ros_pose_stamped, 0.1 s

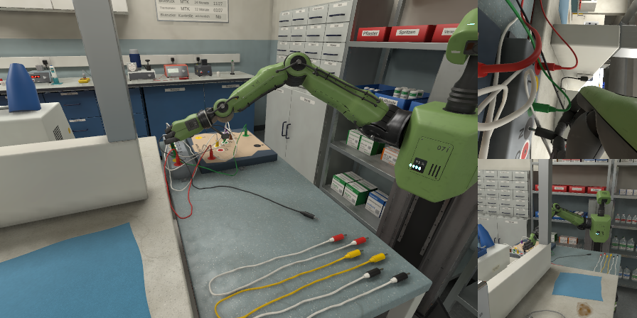R 659 -587 86, 42 -74 -53, 89 44 9, 0, tips 15 37 107, 19 53 108, 7 45 63, -10 43 56. Base. Camera 890 202 411, -50 -74 -45, -83 55 1
pose: {position: {x: 0.6595, y: -0.5868, z: 0.0856}, orientation: {x: 0.482, y: 0.729, z: -0.222, w: 0.432}}
gripper: {position: 0.0000}
thumb: {thumb_x: 0.0151, thumb_y: 0.0371, thumb_z: 0.1067}
index: {index_x: 0.0189, index_y: 0.0526, index_z: 0.1083}
middle: {middle_x: 0.0068, middle_y: 0.0448, middle_z: 0.0626}
ring: {ring_x: -0.0099, ring_y: 0.0432, ring_z: 0.0558}
base: {forward: 0.0000, left: 0.0000, turn_left: 0.000}

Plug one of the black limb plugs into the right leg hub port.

pose: {position: {x: 0.6567, y: -0.5799, z: 0.0835}, orientation: {x: 0.477, y: 0.735, z: -0.218, w: 0.430}}
thumb: {thumb_x: 0.0193, thumb_y: 0.0521, thumb_z: 0.0982}
index: {index_x: 0.0223, index_y: 0.0393, index_z: 0.0998}
ring: {ring_x: -0.0098, ring_y: 0.0433, ring_z: 0.0557}
